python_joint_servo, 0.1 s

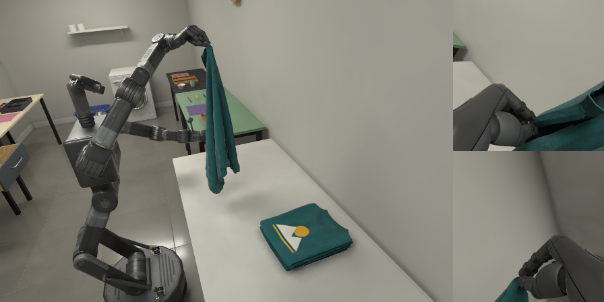R joints 140 -8 -101 40 -142 90 -116, 571 -76 1650, 68 -56 -47, 37 -30 88, 0, tips 16 37 125, 21 50 126, 8 48 125, -11 42 119, -28 49 109. L joints 57 19 -63 96 -12 -61 151, 630 -11 1154, 69 -70 -18, -72 -70 0, 0, tips 15 -40 125, 22 -51 126, 4 -49 126, -12 -47 122, -28 -49 109. Torso joints 385. Base. Camera 317 -1280 1817, 21 84 -50, 96 -28 -7
right.servo_j([2.441, -0.141, -1.771, 0.703, -2.480, 1.563, -2.021])
right.gripper.move(0.000)
right.move_thumb(0.016, 0.037, 0.125)
right.move_index(0.021, 0.050, 0.126)
right.move_middle(0.008, 0.048, 0.125)
right.move_ring(-0.011, 0.042, 0.119)
right.move_little(-0.028, 0.049, 0.109)
left.servo_j([0.996, 0.335, -1.104, 1.681, -0.203, -1.072, 2.631])
left.gripper.move(0.000)
left.move_thumb(0.015, -0.040, 0.125)
left.move_index(0.022, -0.051, 0.126)
left.move_middle(0.004, -0.049, 0.126)
left.move_ring(-0.012, -0.047, 0.122)
left.move_little(-0.028, -0.049, 0.109)
torso.move(0.385)
base.move(0.000, 0.000, 0.000)

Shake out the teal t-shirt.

right.servo_j([2.445, -0.133, -1.766, 0.713, -2.476, 1.564, -2.023])
right.move_thumb(0.020, 0.079, 0.102)
right.move_index(0.018, 0.027, 0.114)
right.move_middle(0.005, 0.037, 0.119)
left.servo_j([0.998, 0.344, -1.104, 1.690, -0.199, -1.075, 2.623])
left.move_thumb(0.020, -0.080, 0.102)
left.move_index(0.018, -0.027, 0.114)
left.move_middle(0.005, -0.037, 0.119)
left.move_little(-0.027, -0.050, 0.109)
